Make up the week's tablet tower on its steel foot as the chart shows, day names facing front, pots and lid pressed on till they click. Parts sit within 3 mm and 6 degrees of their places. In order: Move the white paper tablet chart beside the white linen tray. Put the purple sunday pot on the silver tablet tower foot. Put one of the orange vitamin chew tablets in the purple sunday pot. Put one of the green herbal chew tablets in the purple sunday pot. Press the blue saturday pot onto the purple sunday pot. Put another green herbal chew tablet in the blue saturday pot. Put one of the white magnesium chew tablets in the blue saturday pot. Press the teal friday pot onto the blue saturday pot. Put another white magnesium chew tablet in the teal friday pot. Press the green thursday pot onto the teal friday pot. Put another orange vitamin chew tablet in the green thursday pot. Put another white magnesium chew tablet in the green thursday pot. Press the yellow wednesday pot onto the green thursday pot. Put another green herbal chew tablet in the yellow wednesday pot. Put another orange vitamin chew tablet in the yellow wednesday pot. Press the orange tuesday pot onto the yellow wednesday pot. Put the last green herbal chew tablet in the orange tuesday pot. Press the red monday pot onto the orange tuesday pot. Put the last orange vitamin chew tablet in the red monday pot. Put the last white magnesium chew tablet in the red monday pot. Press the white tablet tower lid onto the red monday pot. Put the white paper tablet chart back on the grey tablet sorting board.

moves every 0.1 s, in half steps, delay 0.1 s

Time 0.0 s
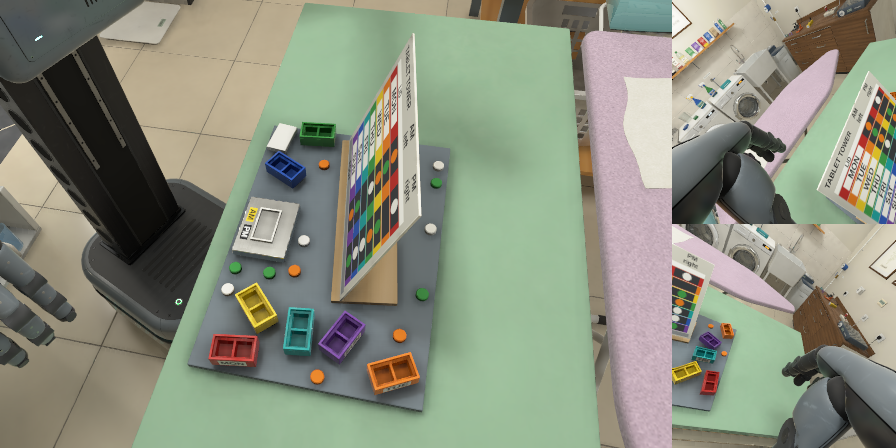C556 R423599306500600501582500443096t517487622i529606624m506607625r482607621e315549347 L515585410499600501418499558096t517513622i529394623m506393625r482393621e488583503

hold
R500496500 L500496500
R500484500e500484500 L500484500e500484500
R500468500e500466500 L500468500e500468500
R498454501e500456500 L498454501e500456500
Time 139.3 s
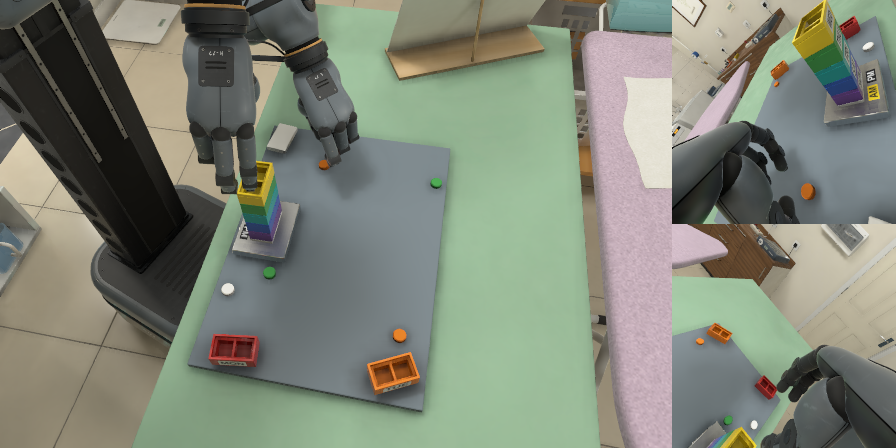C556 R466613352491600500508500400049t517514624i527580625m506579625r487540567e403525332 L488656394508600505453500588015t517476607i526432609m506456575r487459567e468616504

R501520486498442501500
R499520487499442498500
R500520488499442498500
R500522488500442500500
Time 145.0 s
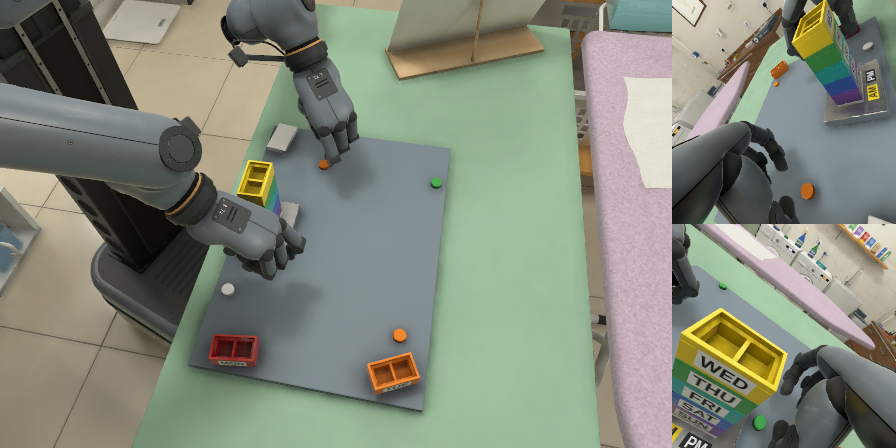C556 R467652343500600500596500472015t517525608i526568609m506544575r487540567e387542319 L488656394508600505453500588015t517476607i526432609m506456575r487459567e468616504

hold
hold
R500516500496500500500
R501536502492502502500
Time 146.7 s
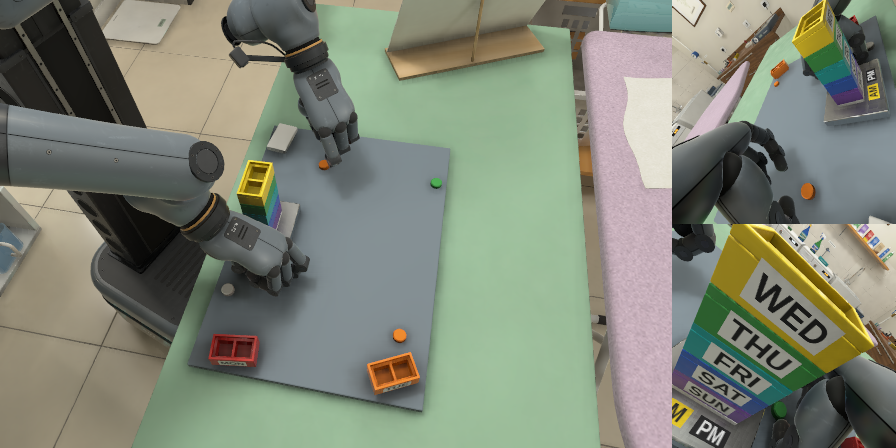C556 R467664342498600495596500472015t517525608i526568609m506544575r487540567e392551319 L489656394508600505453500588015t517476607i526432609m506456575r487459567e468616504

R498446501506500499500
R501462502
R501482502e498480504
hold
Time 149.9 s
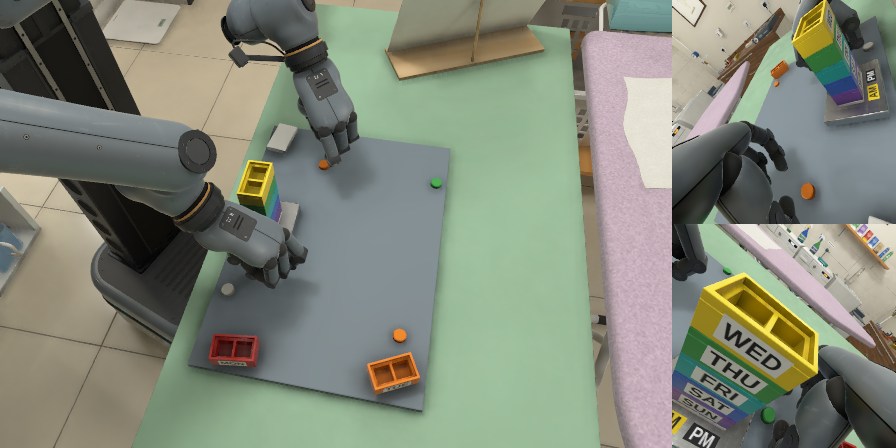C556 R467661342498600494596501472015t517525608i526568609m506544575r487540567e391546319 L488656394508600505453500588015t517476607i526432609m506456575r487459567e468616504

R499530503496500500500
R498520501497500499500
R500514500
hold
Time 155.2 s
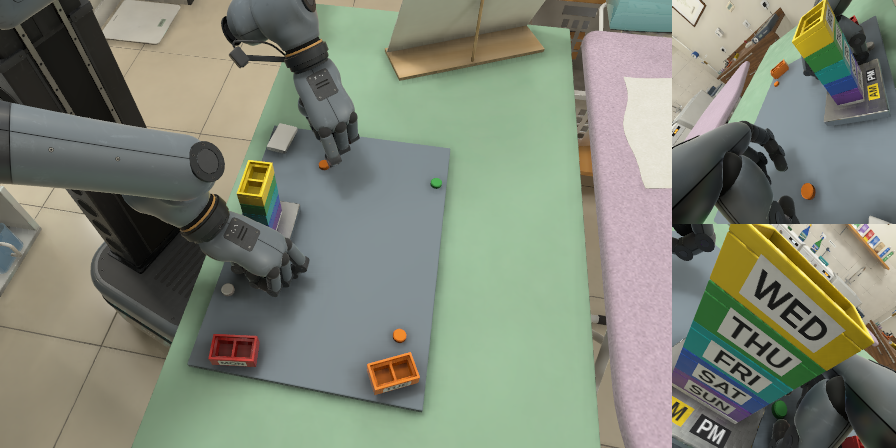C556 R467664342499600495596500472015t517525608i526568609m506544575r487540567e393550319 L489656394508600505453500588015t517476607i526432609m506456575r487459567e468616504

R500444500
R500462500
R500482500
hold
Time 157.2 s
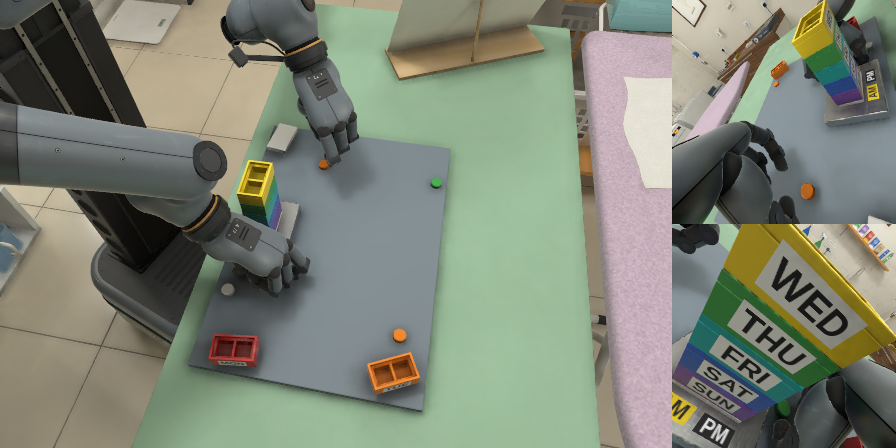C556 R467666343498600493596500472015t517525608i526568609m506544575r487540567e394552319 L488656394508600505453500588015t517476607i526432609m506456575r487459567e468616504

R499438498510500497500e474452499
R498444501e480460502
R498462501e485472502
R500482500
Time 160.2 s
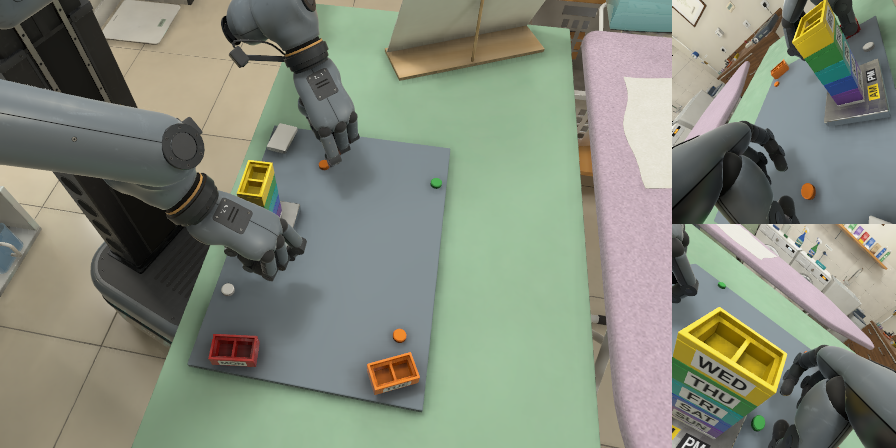C556 R467653342500600500596500472014t517525608i526568609m506544575r487540567e388541319 L489656394508600505453500588015t517476607i526432609m506456575r487459567e468616504

R499516503497500502500
R499536503492500502500e528520504
R500550500490500503500e530530503
R500554500492500502500e527540503
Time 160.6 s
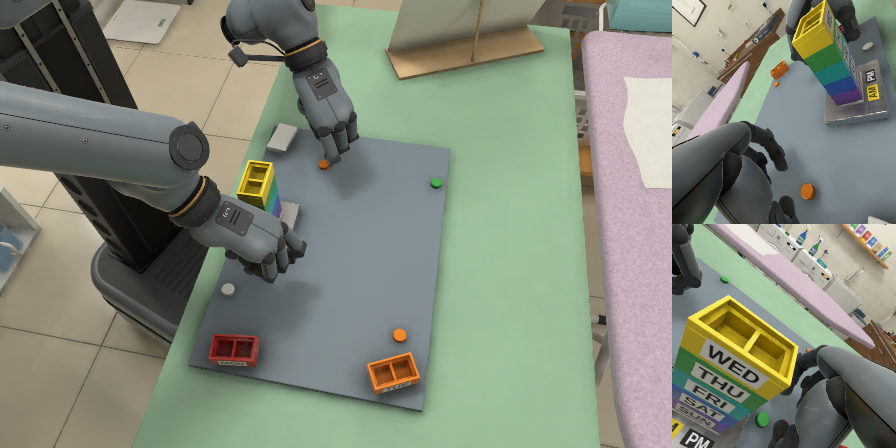C556 R467656343499600497596500472014t517525608i526568609m506544575r487540567e391543319 L488656394508600505453500588015t517476607i526432609m506456575r487459567e468616504

R498546501494500501500
R499530503496500500500
R500518500496500500500
R500514500
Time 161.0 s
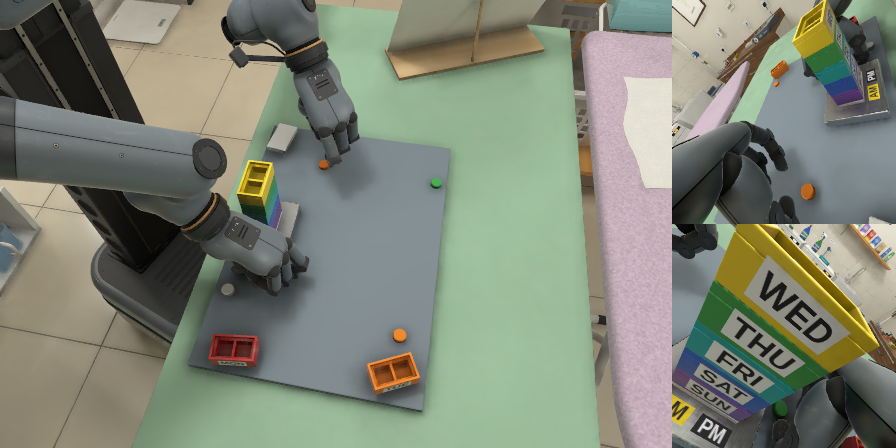C556 R467666342497600492596501472014t517525608i526568609m506544575r487540567e396550320 L488656394508600505453500588015t517476607i526432609m506456575r487459567e468616504

R498510501
hold
hold
R497494499506500499500i500501501
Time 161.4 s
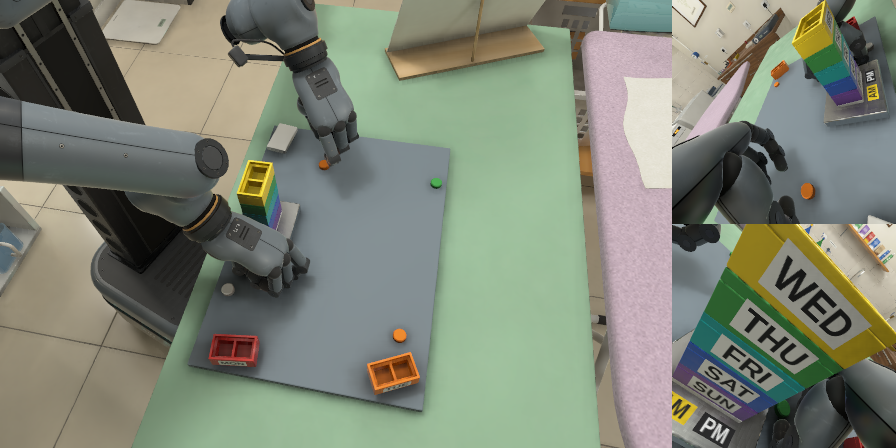C556 R467666342498600491596500472014t517525607i526567608m506544575r487540567e396551320 L488656395508600505453500588015t517476607i526432609m506456575r487459567e468616504

R497476499511500498500
R501450497512500497500
R499436498510500497500
R498446501506500499500
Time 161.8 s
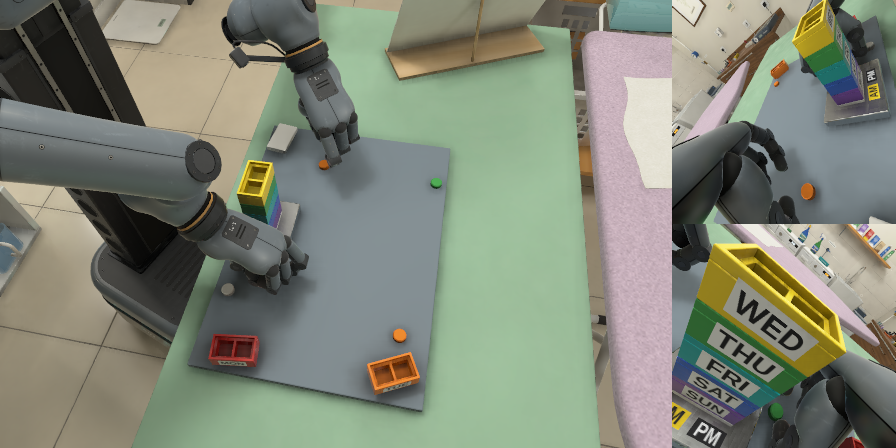C556 R467661342499600497596500472015t517525608i526568609m506544575r487540567e392547319 L489656394508600505453500588015t517476607i526432609m506456575r487459567e468616504

R500464500
R502482499
hold
hold
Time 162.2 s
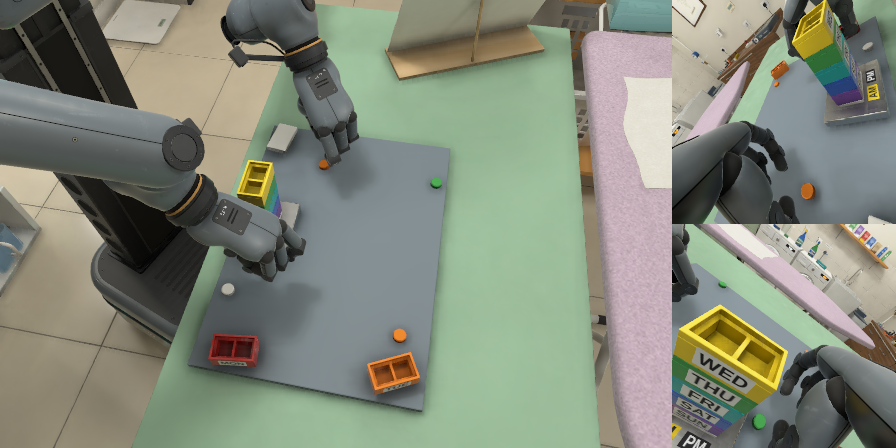C556 R467653342499600500596500472015t517525608i526568609m506544575r487540567e389541319 L488656394508600505453500588015t517476607i526432609m506456575r487459567e468616504

hold
R499516503496500500500
R499534503491500501500
R501548502489500502500
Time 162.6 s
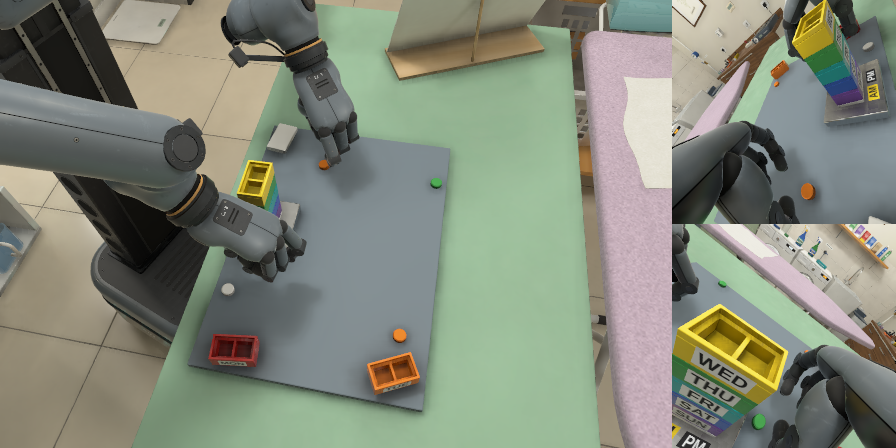C556 R467654342499600499596500472015t517525608i526568609m506544575r487540567e389542319 L488656394508600505453500588015t517476607i526432609m506456575r487459567e468616504

R501554502492500502500
R500544500494500501500
R500528500494500501500e519516505
R500518500
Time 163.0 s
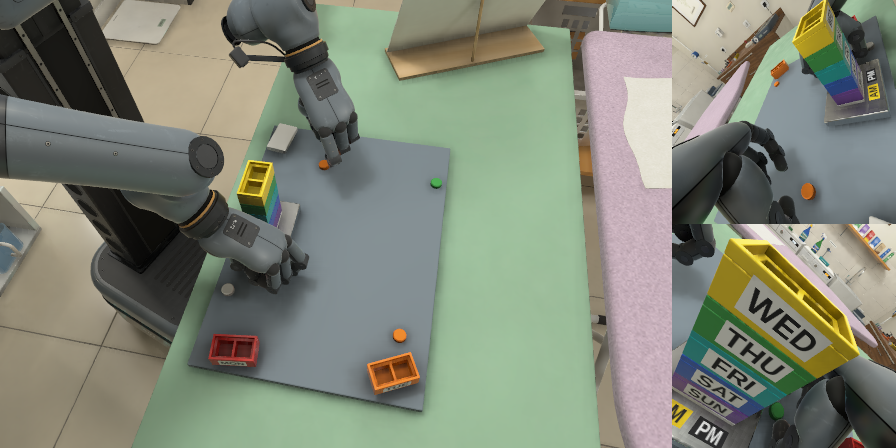C556 R467664343498600493596500472015t517525608i526568609m506544575r487540567e394550319 L489656394508600505453500588015t517476607i526432609m506456575r487459567e468616504

R498514501
R498510501
hold
hold
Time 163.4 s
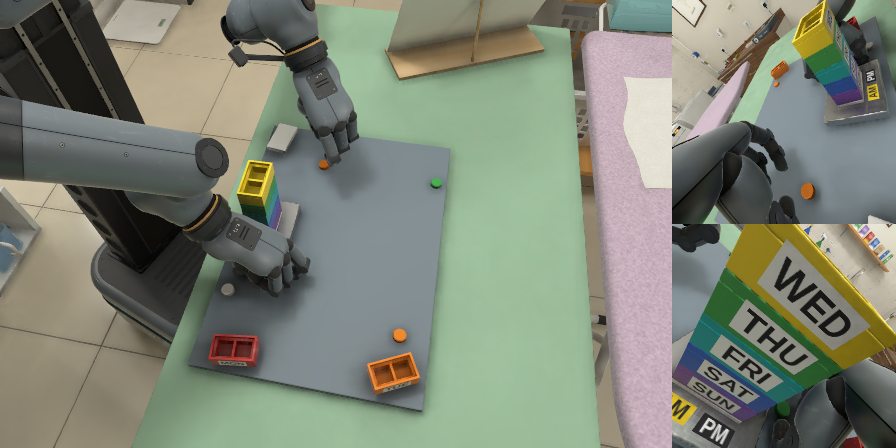C556 R467666342498600491596500472014t517525607i526568609m506544575r487540567e396551320 L488656395508600505453500588015t517476607i526432609m506456575r487459567e468616504

R497492499506500499500
R497474499511500498500t500499500
R499450498512500497500
R499438498510500497500
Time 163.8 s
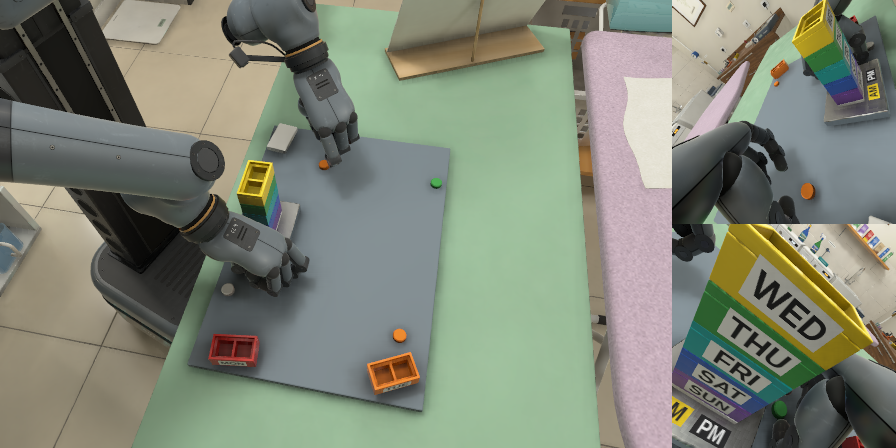C556 R467664343498600495596500472015t517525608i526568609m506544575r487540567e394549319 L489656394508600505453500588015t517476607i526432609m506456575r487459567e468616504

R500446500506500499500
R500462500
R500482500
hold
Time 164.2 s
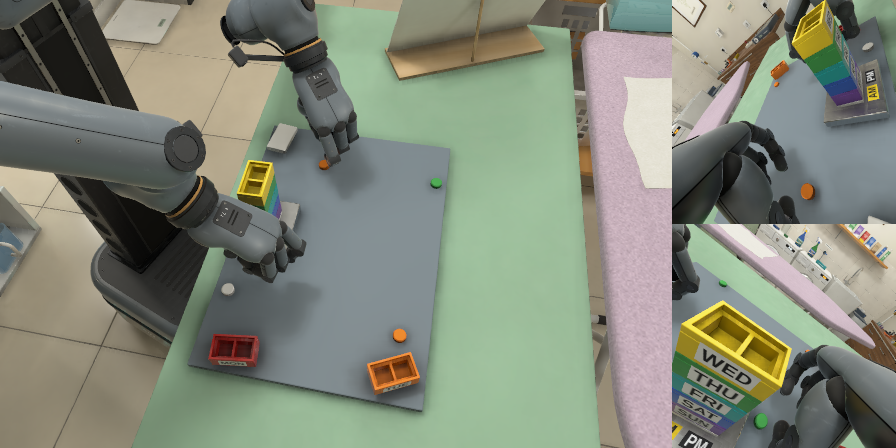C556 R467653343500600500596500472015t517524607i526568609m506544575r487540567e389541319 L488656394508600505453500588015t517476607i526432609m506456575r487459567e468616504

hold
hold
R501516502496500500500
R501534502491500501500
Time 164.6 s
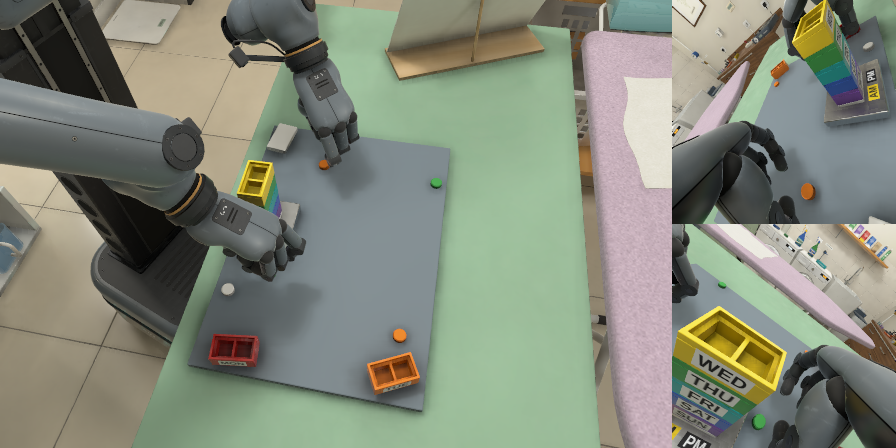C556 R467653342500600500596500472015t517524607i526568609m506544575r487540567e389541319 L488656394508600505453500588015t517476607i526432609m506456575r487459567e468616504

R501550502489500502500
R501554502490500503500
R500544500492500502500
R500530500494500501500
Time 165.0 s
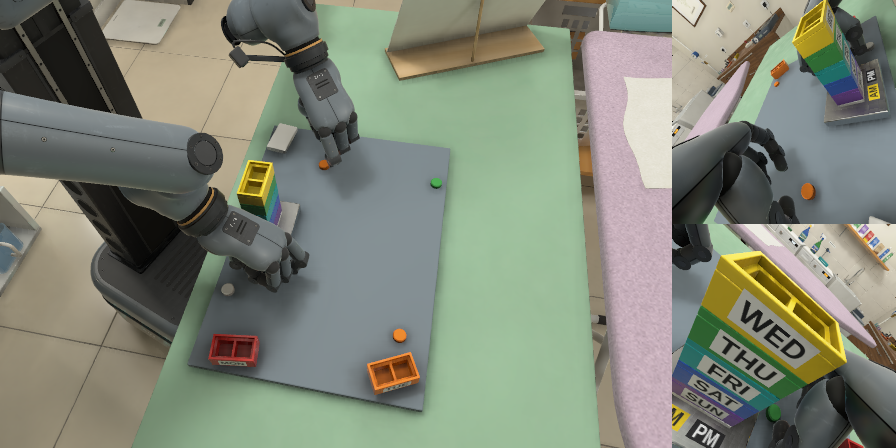C556 R467663343498600493596500472015t517524607i526568609m506544575r487540567e394548320 L489656394508600505453500588015t517476607i526432609m506456575r487459567e468616504

R500520500
R498514501e508508502
Re503502501
Rt500500501
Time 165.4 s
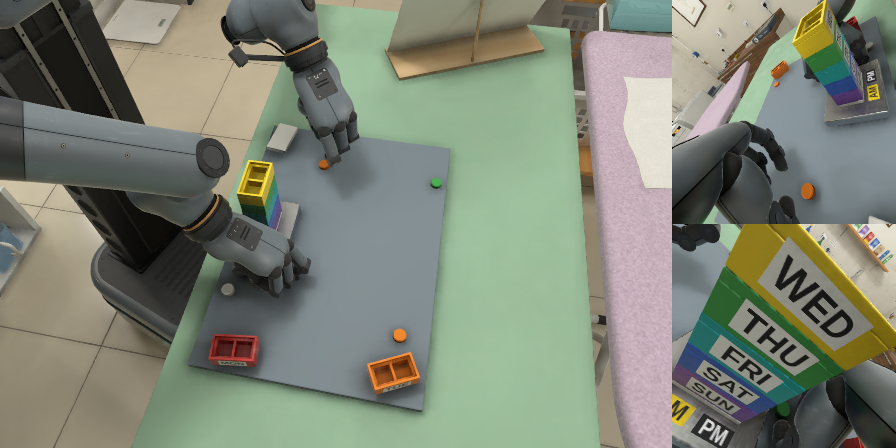C556 R467666342498600491596499472015t517524607i526568608m506544575r487540567e396551320 L488656394508600505453500588015t517476607i526432609m506456575r487459567e468616504

hold
hold
R497492499506500499500t500500501
R497476499511500498500
R501452497512500497500
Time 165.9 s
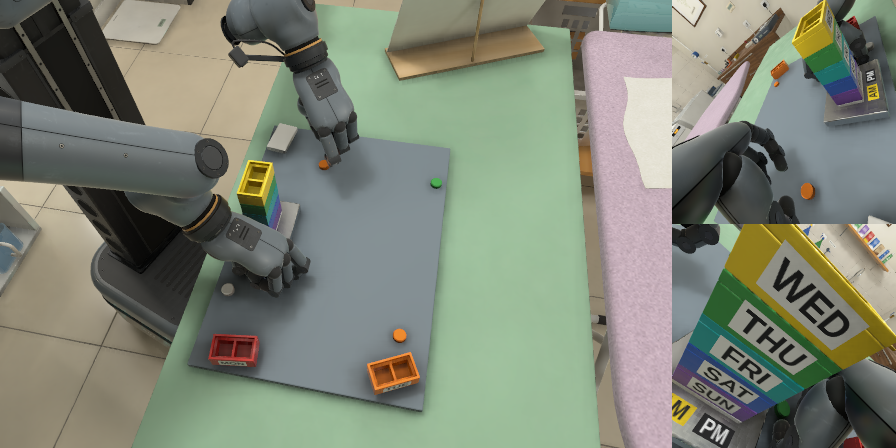C556 R467666342498600493596500472015t517524608i526568609m506544575r487540567e395551320 L488656394508600505453500588015t517476607i526432609m506456575r487459567e468616504

R499438498511500498500
R500444500506500499500
R501462502
R500482500
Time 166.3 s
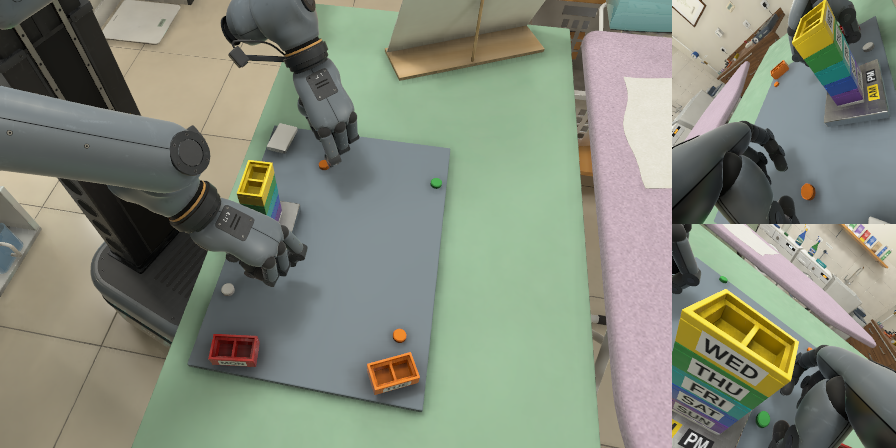C556 R467655342500600500596500472015t517524608i526568609m506544575r487540567e390542319 L488656394508600505453500588015t517476607i526432609m506456575r487459567e468616504

hold
hold
hold
R501516502496500500500
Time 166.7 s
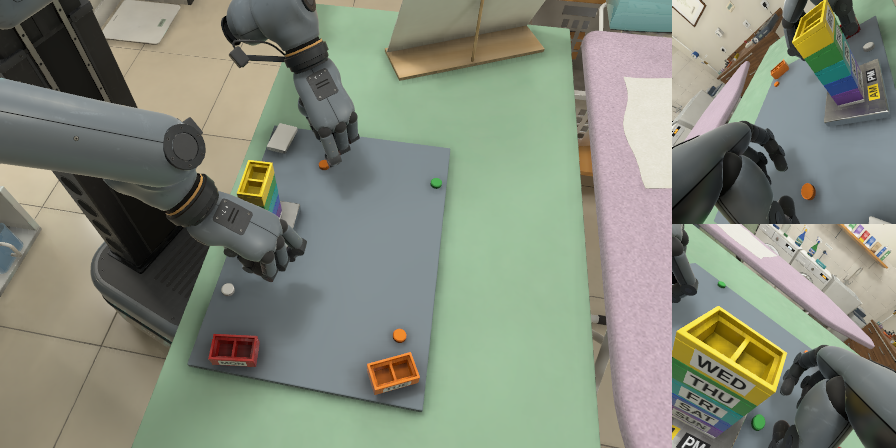C556 R467653342499600500596500472015t517524608i526568609m506544575r487540567e389541319 L488656394508600505453500588015t517476607i526432609m506456575r487459567e468616504

R499534503492500502500e525518504
R499550503490500503500
R500554500490500503500
R500544500494500501500
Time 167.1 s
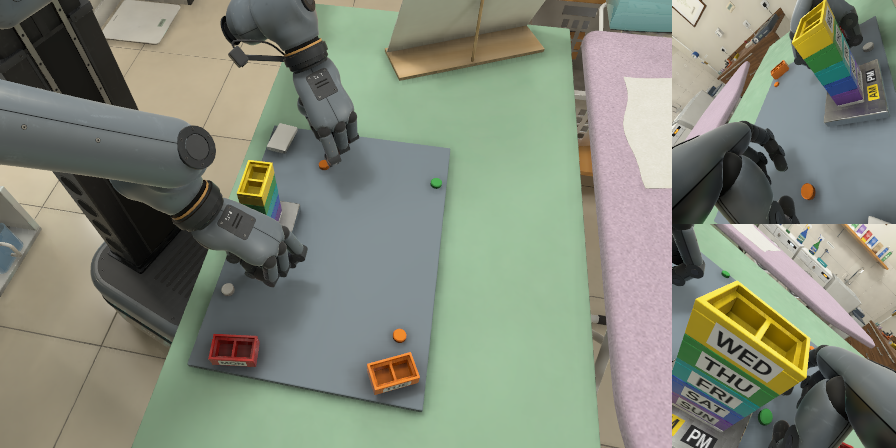C556 R467659342498600495596500472015t517524608i526568609m506544575r487540567e393545320 L488656394508600505453500588015t517476607i526432609m506456575r487459567e468616504

R498530501496500500500
R498518501
R501514502
Rt500500499
